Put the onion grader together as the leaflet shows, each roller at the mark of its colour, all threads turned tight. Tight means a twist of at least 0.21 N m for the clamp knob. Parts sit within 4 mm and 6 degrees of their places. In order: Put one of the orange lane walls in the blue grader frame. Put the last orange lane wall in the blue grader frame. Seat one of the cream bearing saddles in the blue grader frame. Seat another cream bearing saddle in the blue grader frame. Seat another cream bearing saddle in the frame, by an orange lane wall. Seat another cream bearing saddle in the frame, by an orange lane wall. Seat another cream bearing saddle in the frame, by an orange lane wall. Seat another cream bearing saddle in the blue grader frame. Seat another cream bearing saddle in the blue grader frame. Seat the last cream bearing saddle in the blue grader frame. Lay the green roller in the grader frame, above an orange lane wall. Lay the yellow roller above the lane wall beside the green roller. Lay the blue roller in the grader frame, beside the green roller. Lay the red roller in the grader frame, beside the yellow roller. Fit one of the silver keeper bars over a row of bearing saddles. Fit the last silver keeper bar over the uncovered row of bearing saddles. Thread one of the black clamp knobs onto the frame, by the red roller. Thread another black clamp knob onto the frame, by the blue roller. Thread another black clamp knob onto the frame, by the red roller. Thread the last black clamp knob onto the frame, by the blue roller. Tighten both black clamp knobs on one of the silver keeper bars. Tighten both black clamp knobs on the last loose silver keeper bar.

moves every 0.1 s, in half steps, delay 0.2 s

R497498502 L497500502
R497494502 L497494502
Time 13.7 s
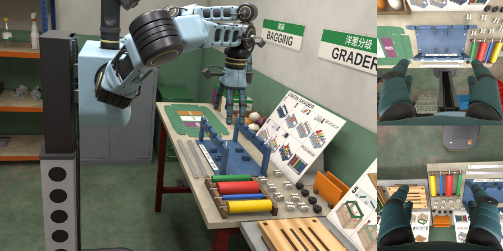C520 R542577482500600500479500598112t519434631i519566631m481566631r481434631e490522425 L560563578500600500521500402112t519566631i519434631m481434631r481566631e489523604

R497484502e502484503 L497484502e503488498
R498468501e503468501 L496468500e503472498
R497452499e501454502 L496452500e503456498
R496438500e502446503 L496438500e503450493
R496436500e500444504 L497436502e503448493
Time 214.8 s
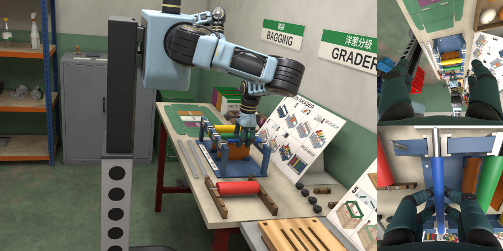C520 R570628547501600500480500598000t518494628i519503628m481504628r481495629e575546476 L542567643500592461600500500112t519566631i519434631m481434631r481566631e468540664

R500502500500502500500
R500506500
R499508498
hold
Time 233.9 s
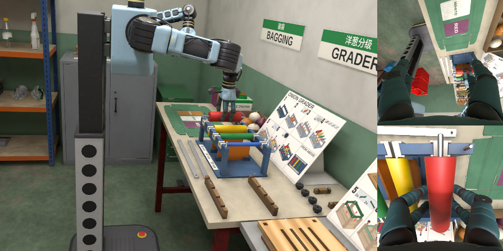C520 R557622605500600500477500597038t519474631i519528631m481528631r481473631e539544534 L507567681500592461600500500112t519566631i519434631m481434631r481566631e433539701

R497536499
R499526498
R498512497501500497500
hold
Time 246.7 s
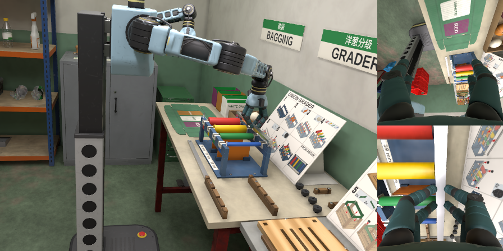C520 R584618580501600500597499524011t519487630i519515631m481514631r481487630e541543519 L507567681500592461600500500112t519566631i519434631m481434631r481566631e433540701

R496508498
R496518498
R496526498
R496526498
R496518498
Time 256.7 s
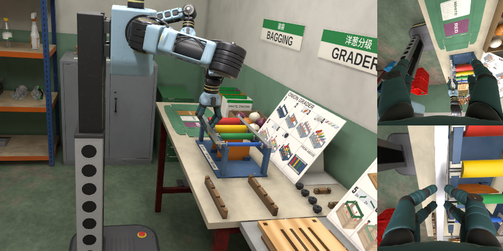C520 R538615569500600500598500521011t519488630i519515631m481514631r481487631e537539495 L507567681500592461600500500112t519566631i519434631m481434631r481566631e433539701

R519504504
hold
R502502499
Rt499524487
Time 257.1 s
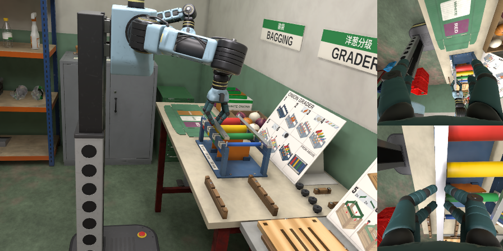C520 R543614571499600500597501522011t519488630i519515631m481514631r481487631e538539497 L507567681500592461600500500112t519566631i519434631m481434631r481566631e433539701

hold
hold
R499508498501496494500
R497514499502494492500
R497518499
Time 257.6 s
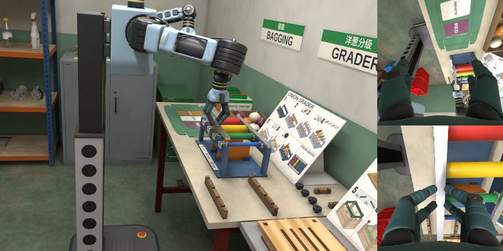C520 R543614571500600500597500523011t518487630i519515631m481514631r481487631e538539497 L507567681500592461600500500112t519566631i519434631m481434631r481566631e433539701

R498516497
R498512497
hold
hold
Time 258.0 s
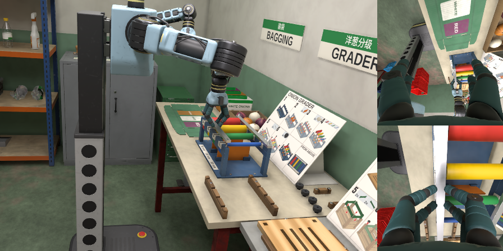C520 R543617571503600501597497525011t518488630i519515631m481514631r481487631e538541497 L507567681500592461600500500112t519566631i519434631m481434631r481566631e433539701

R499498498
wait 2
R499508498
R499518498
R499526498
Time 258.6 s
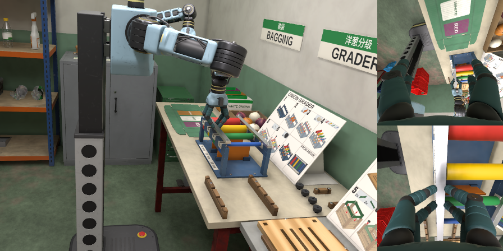C520 R543618571503600501597497525011t518488630i519515631m481514631r481487631e538541497 L507567681500592461600500500112t519566631i519434631m481434631r481566631e433539701

R498526497
hold
R498508497
hold
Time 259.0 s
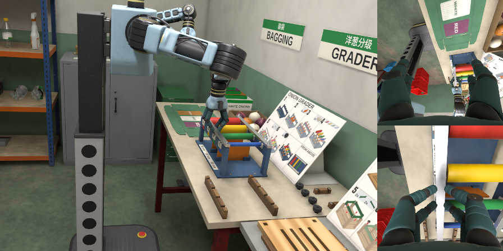C520 R543622571503600501597497525011t518488630i519515631m481514631r481487631e538543498 L507567681500592461600500500112t519566631i519434631m481434631r481566631e433539701

Rt500524487i500461473
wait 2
Rt500513494i500478489m500478489r500520490
Rt499500500i500501500m500501500r500501500
Rt500498500i500502500m500502500r500498500
Rt500496500i500504500m500504500r500496500
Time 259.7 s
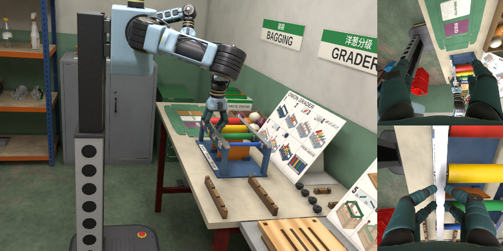C520 R543622571503600501597497525014t518486630i519516631m481516631r481486631e538543498 L507567681500592461600500500112t519566631i519434631m481434631r481566631e433539701

Rt500494500i500505500m500506500r500494500
Rt500493501i500505500r500493500
Rt500496501i500503500m500503500r500496500
hold
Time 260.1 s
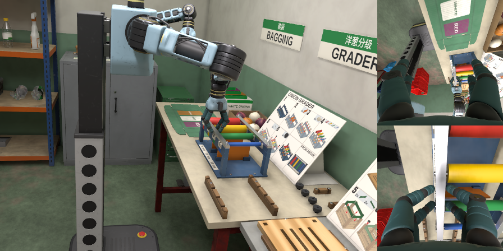C520 R543622571503600501597497525024t518481631i519521631m481521631r481480631e538543498 L507567681500592461600500500112t519566631i519434631m481434631r481566631e433539701

hold
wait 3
R499488498
R497466499
R497450499
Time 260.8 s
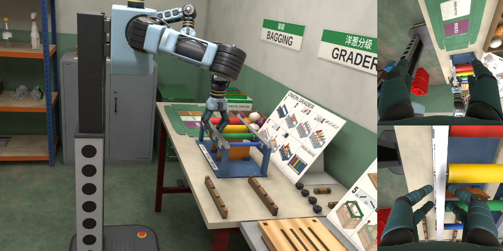C520 R543622571503600501597497525027t518479631i519522631m481522631r481479631e538543498 L507567681500592461600500500112t519566631i519434631m481434631r481566631e433539701

R498444497499500498500e502472496
R499454498e502476496
R498472497e502484499
Re501492497
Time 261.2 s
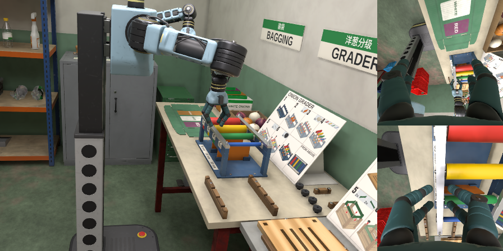C520 R543614571504600501597496525027t518479631i519522631m481522631r481479631e538539497 L507567681500592461600500500112t519566631i519434631m481434631r481566631e433539701

hold
hold
hold
B501499500
B507496500
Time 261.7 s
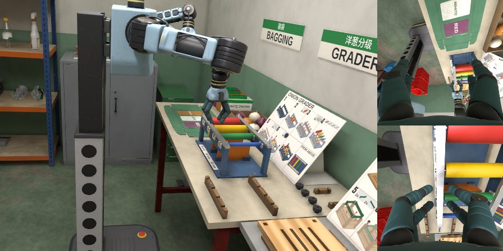C520 R543613571504600500597497525027t518479631i519522631m481522631r481479631e538538497 L507567681500592461600500500112t519566631i519434631m481434631r481566631e433539701

B519489500
B532481500
B541475500
B545473500
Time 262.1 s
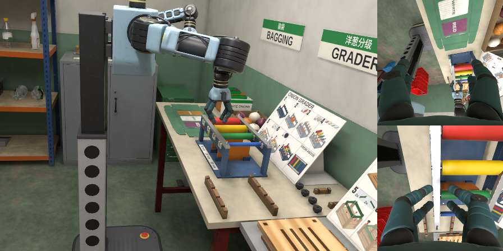C520 R549612569504600500597496525027t518479631i519522631m481522631r481479631e546538494 L513567679501592461600499500112t519566631i519434631m481434631r481566631e442539698

B545473500
B540476500
B530482500
B517490500
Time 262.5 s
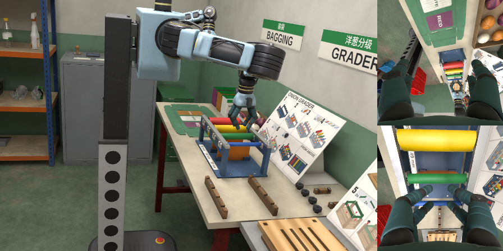C520 R573613560503600501597497525027t518479631i519522631m481522631r481479631e567538487 L537568670500592461600500500112t519566631i519434631m481434631r481566631e463539691

hold
hold
hold
hold
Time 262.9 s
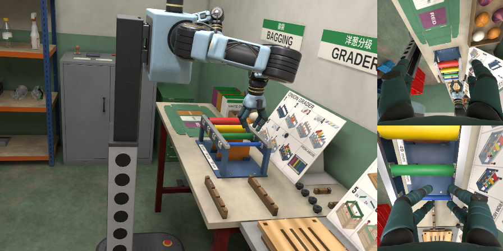C520 R576612559504600501597496525027t518479631i519522631m481522631r481479631e572538485 L540567669500592461600500500112t519566631i519434631m481434631r481566631e467540689

hold
hold
hold
hold
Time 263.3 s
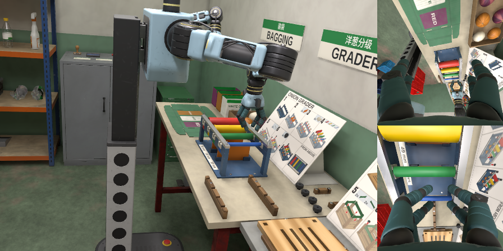C520 R577613559503600500597497525027t518479631i519522631m481522631r481479631e572538485 L541567669500592461600500500112t519566631i519434631m481434631r481566631e467539690

hold
hold
hold
hold
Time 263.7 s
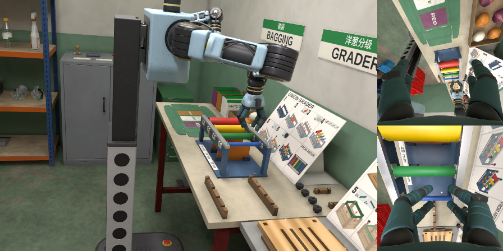C520 R576612559504600500597496525027t518479631i519522631m481522631r481479631e572538485 L540567669500592461600500500112t519566631i519434631m481434631r481566631e467539690

R509486487500492500500t500503499i500496499m500496499r500503499
R519472474500482500500t500506498i500491497m500490497r500508498
R542468447498462501500t500503499i500496499m500496499r500503499
R562476422498444501500t500505499i500492498m500492498r500508498
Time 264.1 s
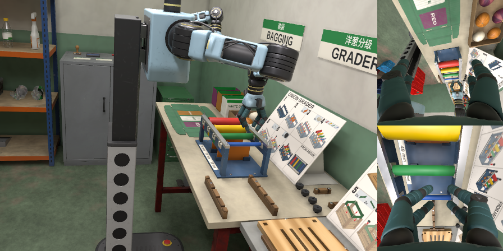C520 R578611558504600500596496528021t518481631i519519631m481518631r481481630e571537483 L541567669500592461600500500112t519566631i519434631m481434631r481566631e467539690

R583490400498428501500t500498501i500503501m500504501r500498501
R593502386498418501500
R599516380497414502500e466494443
R599526380497412502500i500502501e473496458
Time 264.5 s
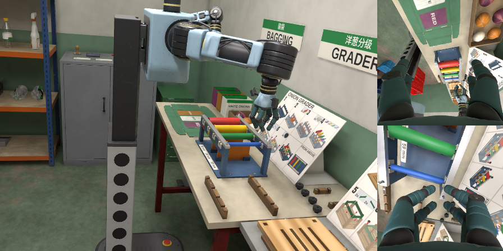C520 R590608544502600501579498561018t518483631i519517630m481517630r481484630e566535472 L541567669500592461600500500112t519566631i519434631m481434631r481566631e467539690

R598536383497412499500
R597546384497414499500
R595558385497416499500
R593568389498420501500
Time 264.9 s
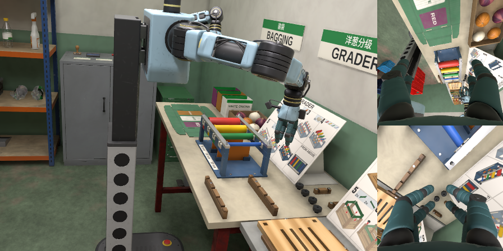C520 R609615522501600501535499594021t518481631i519519631m481519631r481482631e562535466 L541567669500592461600500500112t519566631i519434631m481434631r481566631e467540690

R585582396498424501500
R577596406499430498500
R562608422499442498500e519550545
R546612442499456498500e521556555
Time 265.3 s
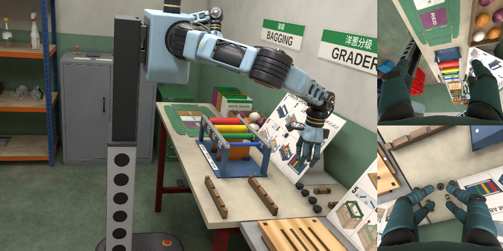C520 R621626507499600501498499600021t518481631i519519631m481519631r481482631e563541468 L541567669500592461600500500112t519566631i519434631m481434631r481566631e467540690

R528600463498472497500
R514580481498484497500
R505550492
hold
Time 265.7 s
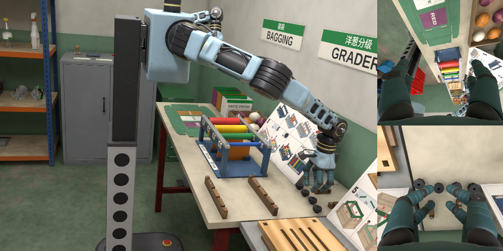C520 R628643499499600500478499598021t518481631i519519631m481519631r481482631e566550476 L541567669500592461600500500112t519566631i519434631m481434631r481566631e467540690

hold
R498502501
hold
hold
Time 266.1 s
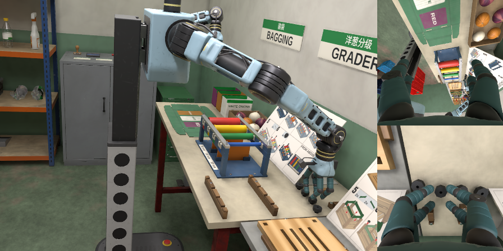C520 R628646499500600500477500597021t518481631i519519631m481519631r481482631e566552477 L541567669500592461600500500112t519566631i519434631m481434631r481566631e467540690

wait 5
R497512502
R497524502
R496532500
R496530500
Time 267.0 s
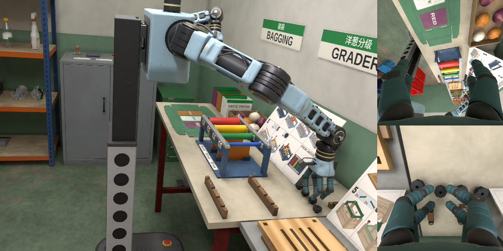C520 R628647499500600500477500597021t518481631i519519631m481519631r481482631e566553478 L541567669500592461600500500112t519566631i519434631m481434631r481566631e467540690

R497520499
hold
hold
R497500499
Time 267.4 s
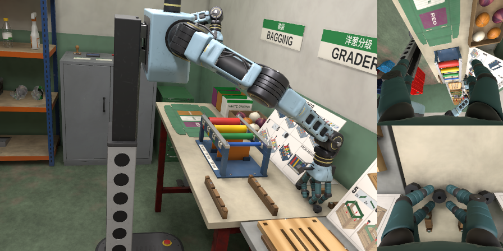C520 R628652499500600500477500597021t518481631i519519631m481519631r481482631e566555480 L541567669500592461600500500112t519566631i519434631m481434631r481566631e467540690

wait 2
Rt500505500i500495500m500496500r500504500
hold
Rt500505500i500495500
Rt500505500i500495500m500496500r500504500
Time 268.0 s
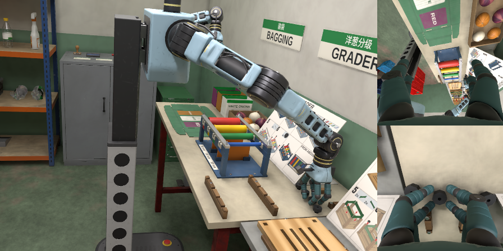C520 R628652499500600500477500597017t518484631i519517631m481518631r481483631e566555480 L541567669500592461600500500112t519566631i519434631m481434631r481566631e467540690

Rt500505500i500495500m500496500r500504500
Rt500505500i500495500m500496500
Rt500505500i500495500m500496500r500504500
Rt500505500i500495500m500496500r500504500
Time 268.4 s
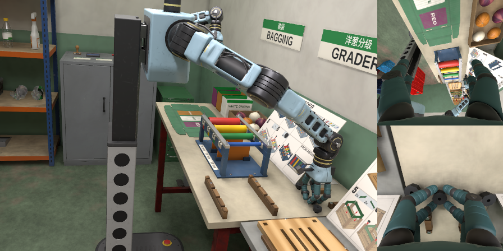C520 R628652499500600500477500597004t518490631i519511631m481513631r481488631e566555480 L541567669500592461600500500112t519566631i519434631m481434631r481566631e467540690

Rt500504500i500495500m500496500r500504500
Rm500495500r500504500
Rm500495500r500505500
Rm500494500r500505500
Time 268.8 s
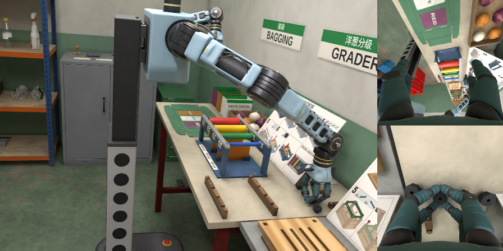C520 R628652499500600500477500597000t518494632i519508632m481510631r481491631e566555480 L541567669500592461600500500112t519566631i519434631m481434631r481566631e467540690

Rt500505498i500493497m500495498r500505498
Rt500510496i500485493m500488494r500512494
Rt500514493i500479489m500481490r500518490
Rt500514492i500479488m500481489r500519489
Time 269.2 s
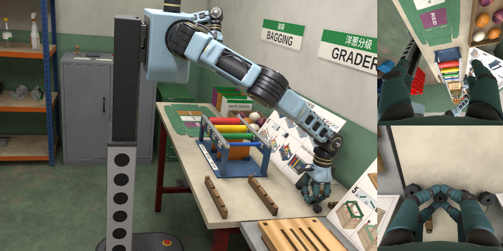C520 R628652499500600500477500597000t519494632i519507632m481508632r481493632e566555480 L541567669500592461600500500112t519566631i519434631m481434631r481566631e467540690

Rt499511494i500482490m500484491r500516491
Rt499507496i500487493m500492495r500510495
Rt498507497m500492496
hold
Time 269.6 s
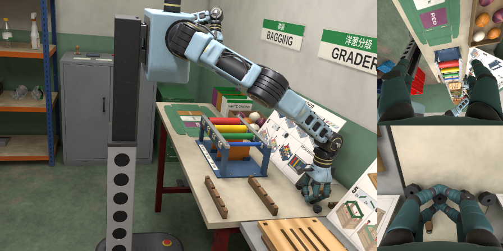C520 R628652499500600500477500597000t520498630i519504631m481502629r481496630e566555480 L541567669500592461600500500112t519566631i519434631m481434631r481566631e467540690

R497484499
R497456502
R488422510
R474392526e492432446
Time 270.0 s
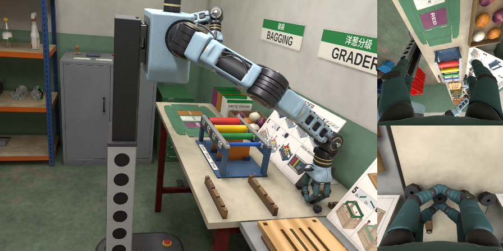C520 R628651499500600500477500597000t520498630i519504631m481502629r481496630e566554479 L541567669500592461600500500112t519566631i519434631m481434631r481566631e467540690

R456378547t499508496i500484492m500490495r500512494
R439378568t499509495i500483490m500488493r500514492
R423388584t498510494i500481489m500487492r500515491
R412400596501500502500
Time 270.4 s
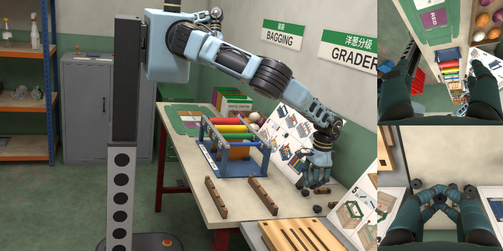C520 R624634504501600500477500597000t520498630i519504631m481502629r481496630e563543469 L541567669500592461600500500112t519566631i519434631m481434631r481566631e467540690

R406412605m500487493r500516491e495464489
R400422611e505470504
R398432615e515474519 Le498500501
R396442619501500502500e524482534
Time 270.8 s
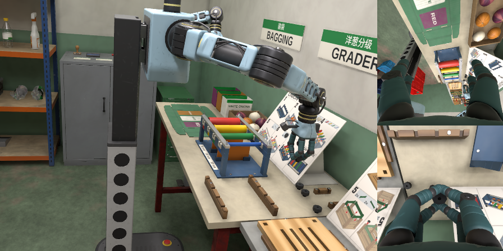C520 R608616523501600500477500597000t520498629i519504631m481501628r481495630e562536466 L541567669500592461600500500112t519566631i519434631m481434631r481566631e467539689

R394450620e532484546 Le506504501
R392454621e537484562
R392460621
R390464622
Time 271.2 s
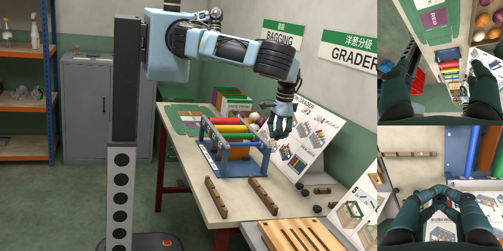C520 R593608540501600500478500597000t520498629i519504631m481501628r481495630e566533473 L541567669500592461600500500112t519566631i519434631m481434631r481566631e467539690

R390470622
R389476623e537498614
R390480625e530498628
R388486626e521500636
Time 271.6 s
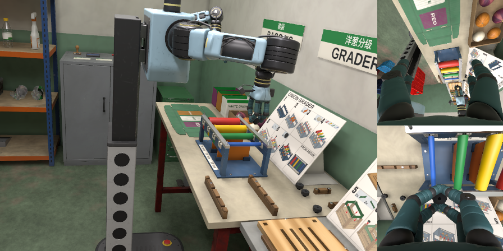C520 R576603561501600500478501597000t520498629i519504631m481501628r481495630e573532488 L541567669500592461600500500112t519566631i519434631m481434631r481566631e467539690

R388490626e509504644
R388498626e496508647
R387506624
R389516623
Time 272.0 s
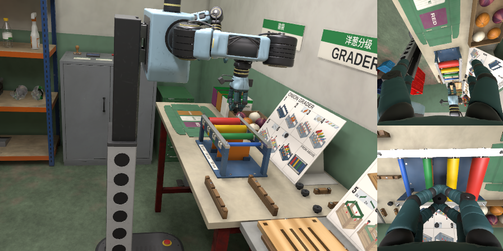C520 R559601582501600499477501597000t520498629i519505631m481501628r481495630e576532512 L541567669500592461600500500112t519566631i519434631m481434631r481566631e467539690

R396526616
R406540602
R428550577
R453552549
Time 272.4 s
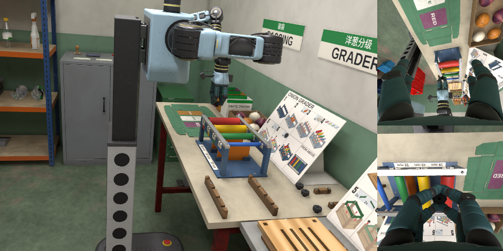C520 R542604602500600499477501597000t520499629i519505631m481501628r481495630e570536535 L541567669500592461600500500112t519566631i519434631m481434631r481566631e467540690

R474544526
R488530510
R495518503
R497508499
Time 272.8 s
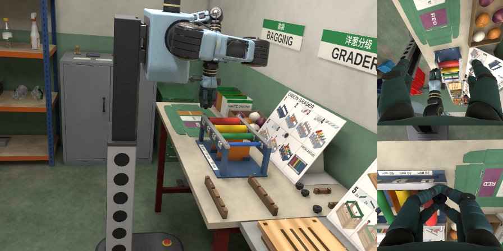C520 R534612611500600500477500597000t520499629i519505631m481501628r481495630e565541543 L541567669500592461600500500112t519566631i519434631m481434631r481566631e468539690

hold
hold
hold
R496504498
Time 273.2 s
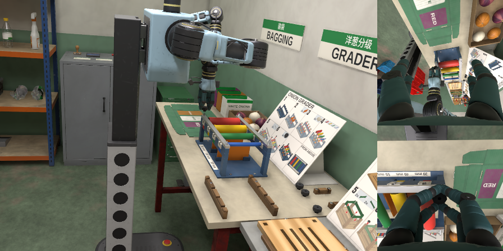C520 R534613611500600500477500597000t520499629i519505631m481501628r481495630e565542543 L541567669500592461600500500112t519566631i519434631m481434631r481566631e467540690

R495510496
R494514499
R496514498
hold
hold
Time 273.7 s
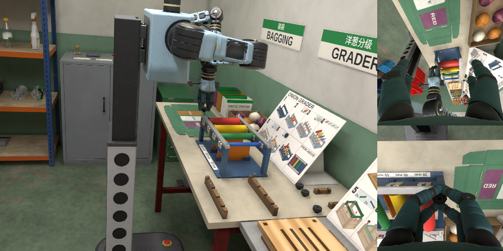C520 R533615611500600500477500597000t520499629i519505631m481501628r481495630e565543543 L541567669500592461600500500112t519566631i519434631m481434631r481566631e467540690

hold
R500504496
R500506496
hold
R501508494
hold
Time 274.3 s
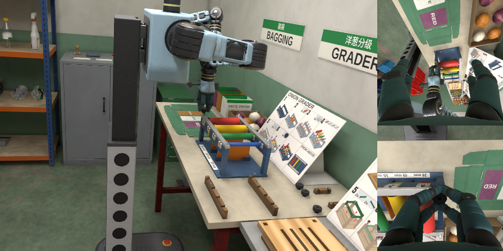C520 R533616611500600501477500597000t520499629i519505631m481501628r481495630e565543543 L540567669500592461600500500112t519566631i519434631m481434631r481566631e467540690

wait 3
R502506496
hold
R502504496
hold
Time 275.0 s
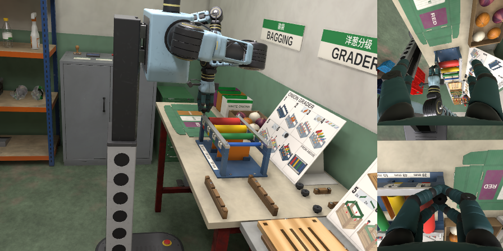C520 R533616611500600501477499597000t520499629i519506632m481501628r481495630e565543543 L540567669500592461600500500112t519566631i519434631m481434631r481566631e468539690

hold
hold
R501504494
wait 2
R501502494
